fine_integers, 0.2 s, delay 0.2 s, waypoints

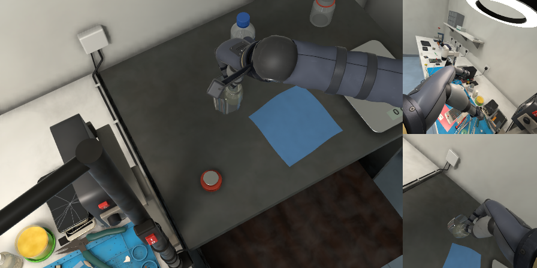R 491 -607 898, 2 -3 -100, 75 -67 3, 0, tips 15 39 124, 16 53 126, 6 44 67, -10 41 60, -22 40 54. L 542 -18 1132, 49 -70 -52, -85 -50 -13, 96, tips 15 12 123, 21 -106 124, 4 -106 125, -13 -107 122, -28 -104 102. Camera 360 -141 1641, 18 -40 -90, -95 -29 -7
49145,-60658,89809,28361,12704,152,0,1518,3911,12449,1634,5315,12575,609,4381,6718,-977,4140,5973,-2162,4026,5404,54189,-1785,113201,20794,-12861,12621,9600,1503,1195,12310,2111,-10563,12425,400,-10616,12531,-1257,-10692,12153,-2816,-10435,10223

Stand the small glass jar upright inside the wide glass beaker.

51187,-64260,89780,28473,12435,192,0,1718,4911,12149,1834,4415,12275,609,4381,6418,-977,4297,5648,-2162,4126,5204,54158,-1788,113220,20789,-12869,12619,9600,1503,1195,12310,2111,-10563,12425,400,-10616,12531,-1257,-10692,12153,-2816,-10435,10223
